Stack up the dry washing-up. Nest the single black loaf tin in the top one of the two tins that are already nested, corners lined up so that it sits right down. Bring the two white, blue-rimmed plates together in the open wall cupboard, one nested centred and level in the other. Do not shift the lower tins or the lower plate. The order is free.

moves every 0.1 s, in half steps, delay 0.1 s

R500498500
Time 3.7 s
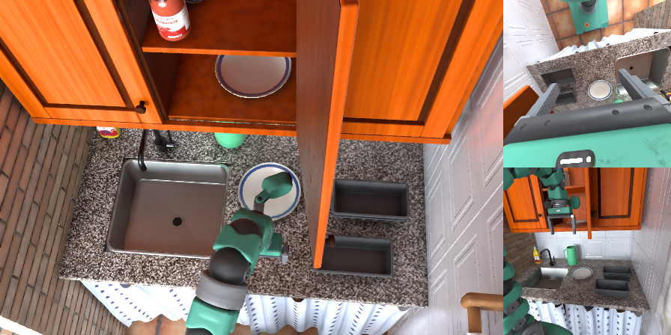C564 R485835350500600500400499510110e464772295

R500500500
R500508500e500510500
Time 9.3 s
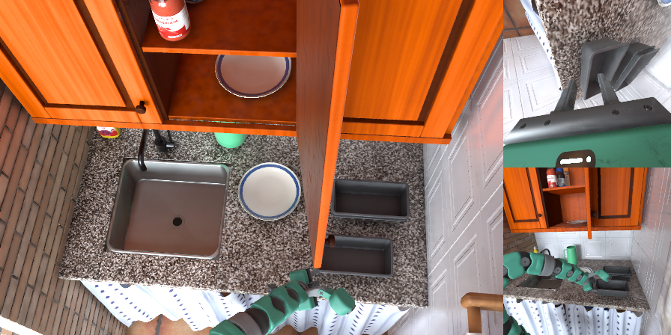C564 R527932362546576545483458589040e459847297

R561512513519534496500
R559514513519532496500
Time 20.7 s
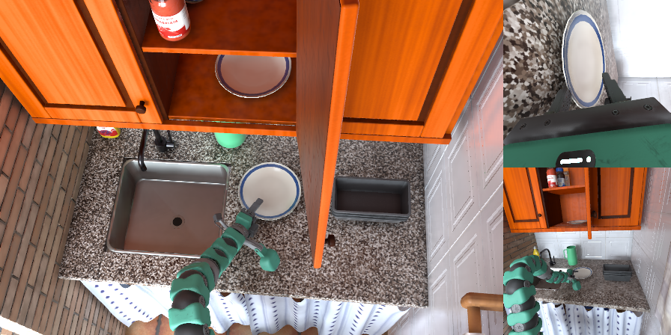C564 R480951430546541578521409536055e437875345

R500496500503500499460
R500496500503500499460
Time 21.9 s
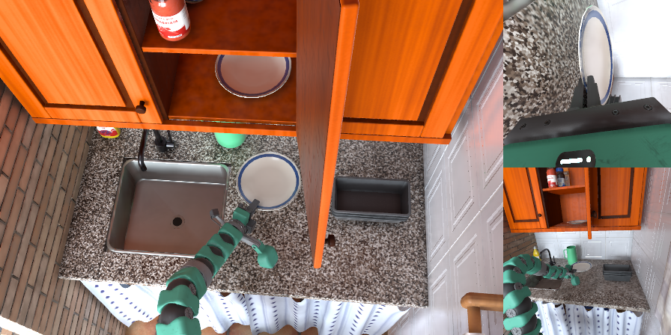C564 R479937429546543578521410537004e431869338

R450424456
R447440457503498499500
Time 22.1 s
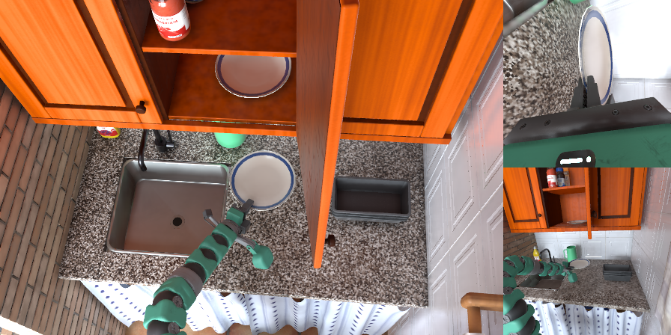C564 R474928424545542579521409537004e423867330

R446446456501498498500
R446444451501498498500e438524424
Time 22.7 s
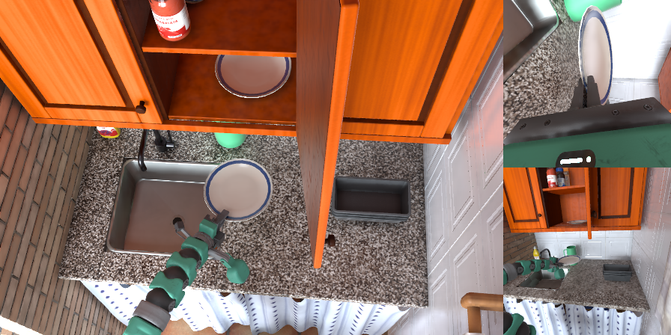C564 R456910409543542580520409537004e402873305

R438432446e485478422
R440434449503496499500e490476426
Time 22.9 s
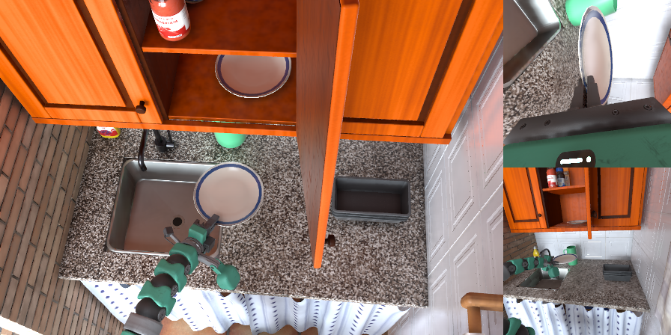C564 R449903403542543580520410538004e400872296

R442436451e495474429
R455450460504496498500e499478444
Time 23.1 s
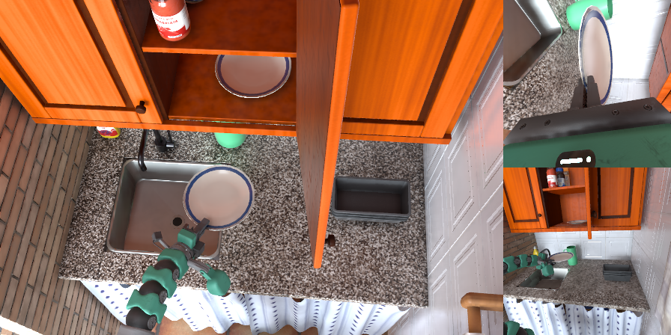C564 R443897397541543580520410538004e398869288

R466462475e504482459
R482478488e503490478
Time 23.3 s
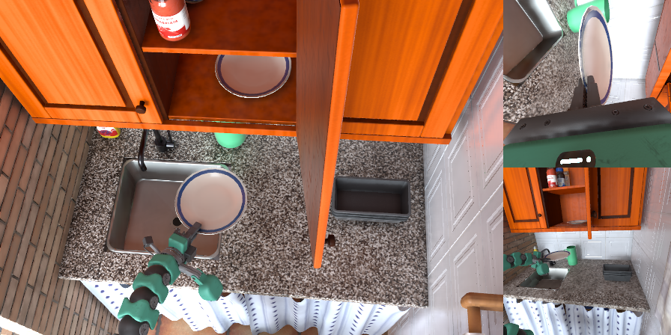C564 R438892393541542581518409538004e398867282

Re500498493
hold
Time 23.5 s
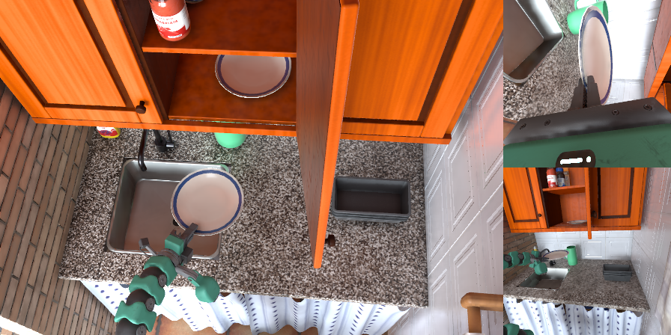C564 R437891392540543581519409538004e399865280

hold
hold
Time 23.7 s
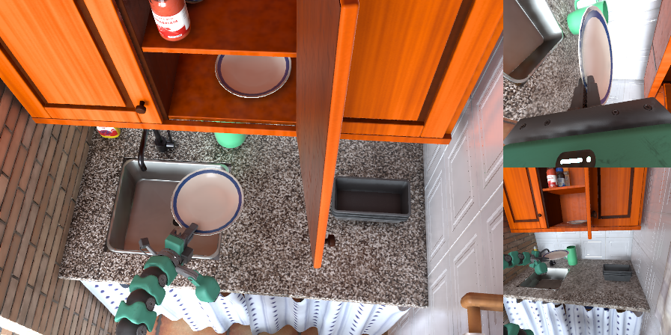C564 R437891393540543581519410538004e399865280

R499492497
R499484497e497494498
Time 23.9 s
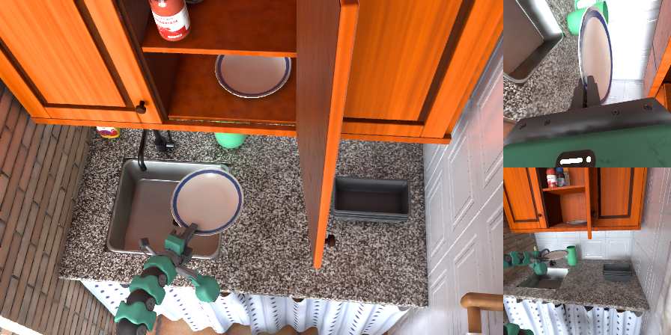C564 R437891393540543581519410538004e399865280

R500474500504500498500e497484498
R500468500e498476499
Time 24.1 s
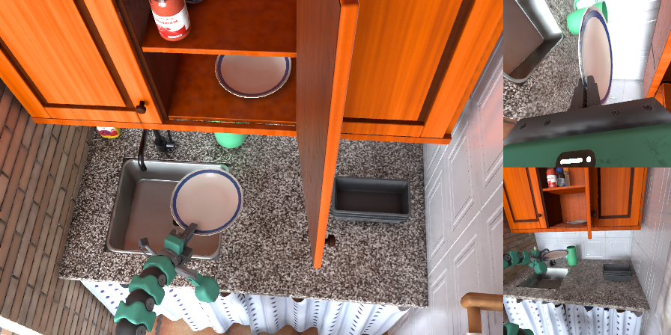C564 R437889392540542581518409538004e399864279

R498462499e498470499
R500452500e498464499
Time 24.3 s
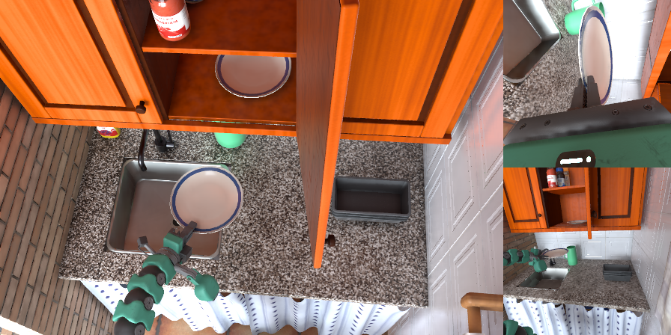C564 R437886392540542581518409538004e399861279

R500446500e498458499
R501446498e498458499
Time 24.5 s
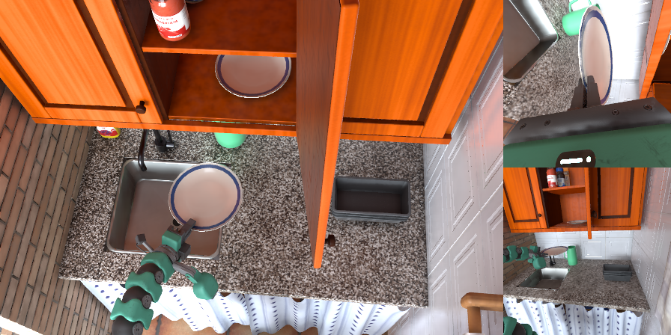C564 R437881393540542581518409538004e399856279

R501450498e498460499
R501450498e498462499
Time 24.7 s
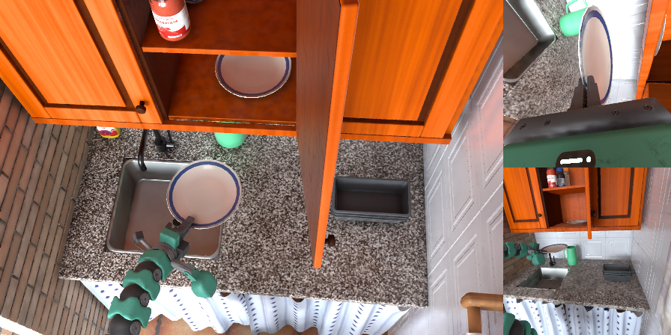C564 R437875392540542581518409538004e399851279

R500456500e497466501
R500460500e497468501
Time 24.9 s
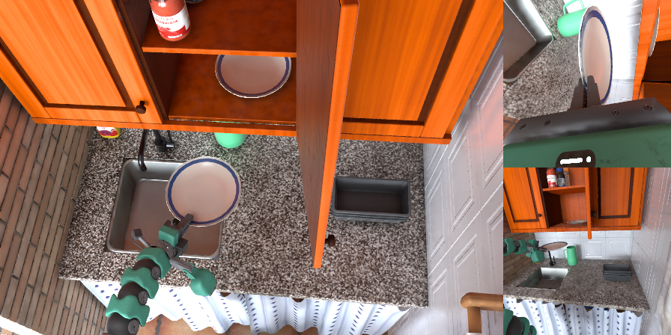C564 R437870392540542581518409538004e399846279

R500458500e498466499
R499456497e498466499
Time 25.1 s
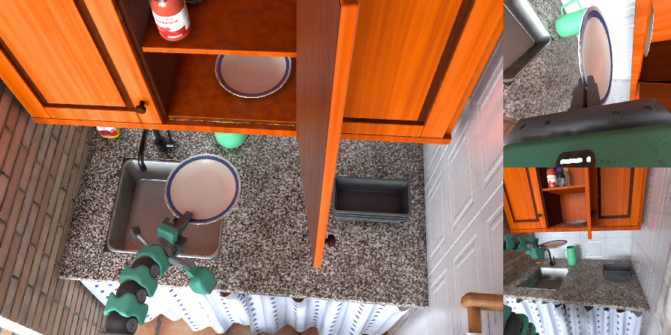C564 R437867393540542581518409538004e399842279

R501460498e498470499
R502464501e497472501
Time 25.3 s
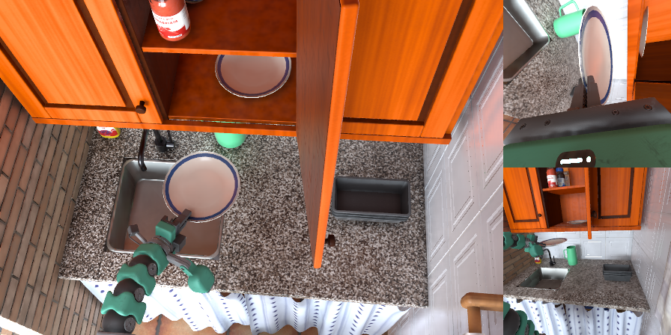C564 R437862392540542581518409538004e399838279

R500462500e496470499
R499456497e497464498
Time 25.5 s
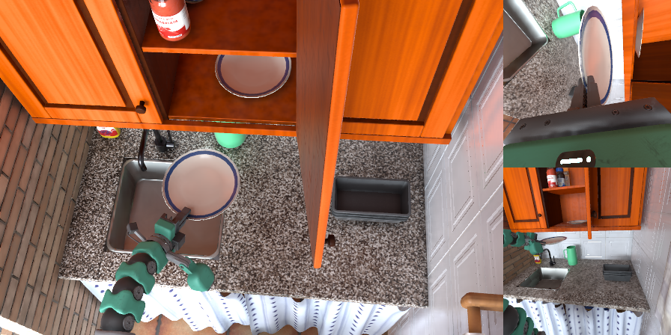C564 R437859393540542581518409538004e399834279

R499454497e498462499
R500456500e497466501
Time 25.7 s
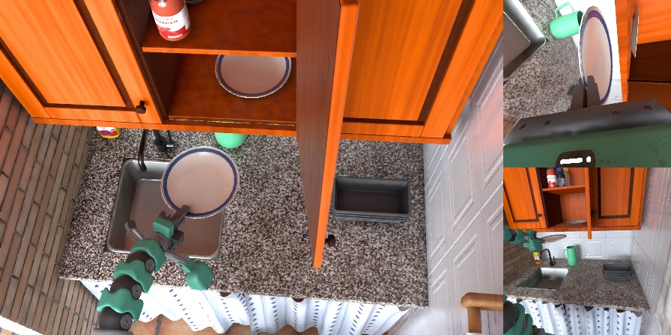C564 R437854392540542581518409538004e399830279

R500456500e497466501
R501458498e498466499
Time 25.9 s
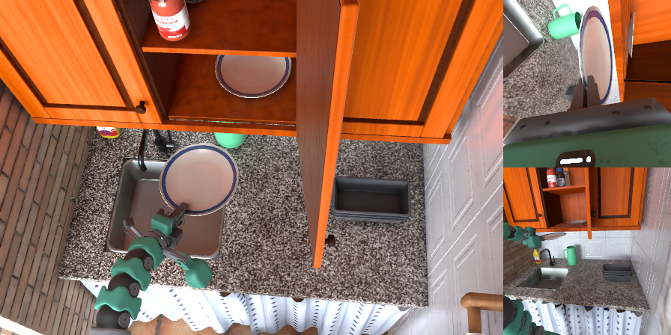C564 R437851392540542581518409538004e399826279

R501458498e498466499
R500458500e497466501
